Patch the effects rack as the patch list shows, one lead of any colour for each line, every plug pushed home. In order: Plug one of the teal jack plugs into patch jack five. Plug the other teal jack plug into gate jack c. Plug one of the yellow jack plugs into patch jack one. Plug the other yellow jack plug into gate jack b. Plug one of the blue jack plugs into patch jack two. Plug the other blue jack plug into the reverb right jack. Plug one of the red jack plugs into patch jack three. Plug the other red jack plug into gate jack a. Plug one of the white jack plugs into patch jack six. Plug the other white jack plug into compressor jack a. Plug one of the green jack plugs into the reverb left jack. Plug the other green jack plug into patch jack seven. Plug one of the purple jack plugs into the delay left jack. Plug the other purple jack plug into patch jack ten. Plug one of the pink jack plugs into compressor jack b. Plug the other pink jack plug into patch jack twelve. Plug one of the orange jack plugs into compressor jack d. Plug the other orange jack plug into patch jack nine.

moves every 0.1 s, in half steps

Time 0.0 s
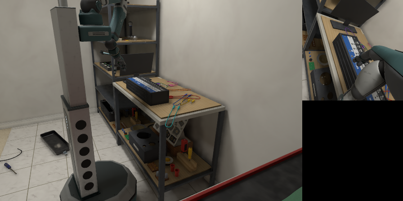C521 R444577617500600500541500591096t515488623i521606624m504606625e453447627

hold
Rm500498500
Ri498500500m500481499
Ri496500500m500456485
Ri495500500m501444462
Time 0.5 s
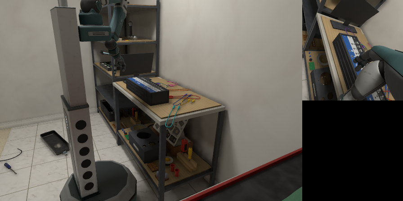C521 R444577617500600500541500591087t515488623i519605624m504574618e453447627

Rm502457456
Ri498500500m502480467
Rm501495486
Rm501498493
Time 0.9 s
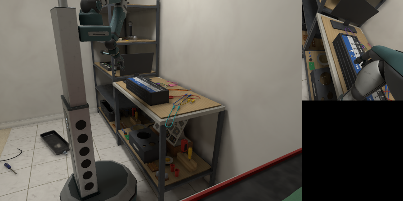C521 R444577617500600500541500591072t515488623i516605624m506543579e453447627

Rt500501500i499499500m500500495
R502490520499500502500t500511501i499489501
R504476547497498503500t500514501
R506464573496496507500t500515501i500485501
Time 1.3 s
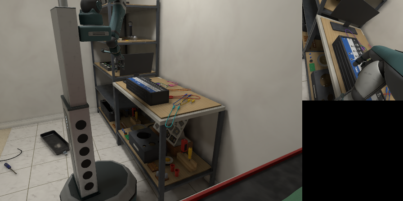C521 R445574623498600499540502592055t515499624i515595625m506543574e451441626

R505458583494498506500t500513500i500487500
R503454589493498508500t500513500i500487500
R496450589493498510500t500513500i500489500
R489446587491498510500t500512500i500488500
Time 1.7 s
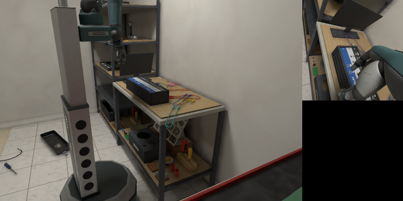C521 R444565641492599494539509592032t515514624i515579625m506543574e443424620

R478444581488500511500t500510500i500488500
R470442579486500512500t500509500i500489500
R463440574486500512500t500509500i500495500
R460440573484502512500t500502500i500496500
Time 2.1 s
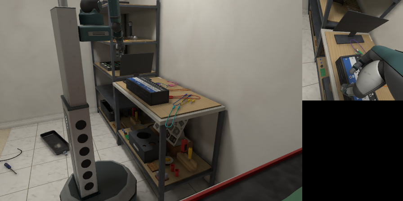C521 R438553656484597484537521590016t515525625i515568625m506543574e434412613

R457440574484504512500t500503500
R456438576482504511500t500503499i500494499
R456436576480504508500t501513497i502486496m500500497
R456436578480506508500t500505499i500495499m500500499
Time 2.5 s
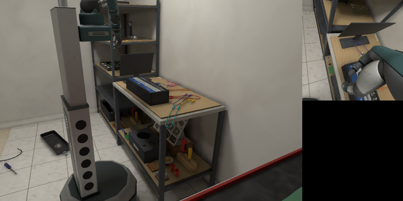C521 R429540672476593472538535586005t516532623i516559623m506543573e428409610

R456438578480506508500t500510498i501492498m500500498
R456438578481508506500t499494501i498508502m500500502
R456438578479508506500t499494502i499507502
R456436578480508504500i499508502
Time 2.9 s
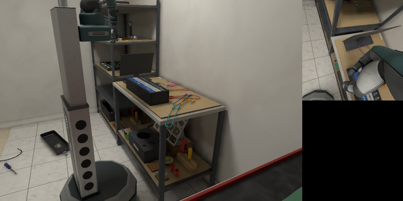C521 R420527687471587461541549577010t515529624i515564625m506543574e424411613

R456438576480508504500t500497501
R458442571482510503500
R462448565485510501500
R468452559485508501500
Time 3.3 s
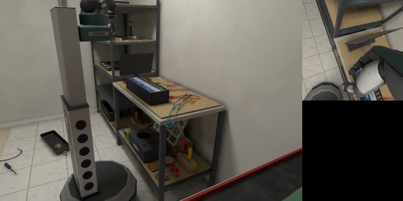C521 R412515701466581452545558568012t515528624i515566625m506543574e420420621

R472456554487506500500
R474462546489506501500
R477468539490506499500
R483472534492506499500
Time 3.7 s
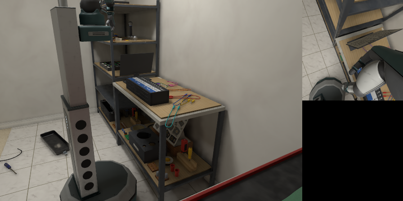C521 R406507710464577447548564561012t515528624i515566625m506543574e417433629

R484474531492504499500
R489482522
R495492509498502499500
hold
